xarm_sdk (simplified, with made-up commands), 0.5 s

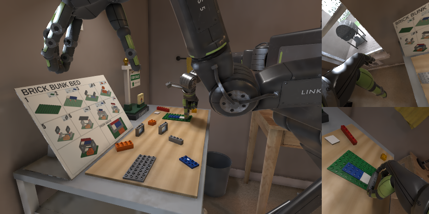R 276 -482 43, 1 2 -100, -40 -91 -2, 38, tips 15 11 125, 14 83 125, 6 45 63, -10 42 56, -22 41 51. L 582 135 337, 0 0 -100, -100 0 0, 96, tips 15 12 123, 21 -106 124, 4 -106 125, -13 -107 122, -28 -104 102. Base. Camera 510 443 348, -9 -96 -27, -100 9 0
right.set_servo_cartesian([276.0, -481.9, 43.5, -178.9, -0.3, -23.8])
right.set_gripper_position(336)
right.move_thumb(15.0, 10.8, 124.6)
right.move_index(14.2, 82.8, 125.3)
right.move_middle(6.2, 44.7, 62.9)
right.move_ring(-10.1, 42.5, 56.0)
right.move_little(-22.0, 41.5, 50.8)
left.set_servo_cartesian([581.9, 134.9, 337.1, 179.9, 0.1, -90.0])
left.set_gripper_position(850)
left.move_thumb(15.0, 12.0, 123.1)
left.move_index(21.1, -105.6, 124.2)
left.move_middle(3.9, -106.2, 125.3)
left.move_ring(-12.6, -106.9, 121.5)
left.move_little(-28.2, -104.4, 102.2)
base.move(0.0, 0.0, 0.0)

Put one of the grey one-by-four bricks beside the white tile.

right.set_servo_cartesian([276.4, -481.7, 39.2, -179.0, -0.2, -23.5])
right.set_gripper_position(198)
right.move_thumb(17.1, 41.4, 118.5)
right.move_index(17.9, 51.3, 118.5)
right.move_middle(6.2, 44.7, 62.8)
right.move_ring(-10.5, 42.0, 56.6)
right.move_little(-21.7, 41.5, 50.7)
left.set_servo_cartesian([581.9, 134.7, 337.1, 179.9, 0.2, -90.0])
base.move(0.0, -0.1, 0.0)
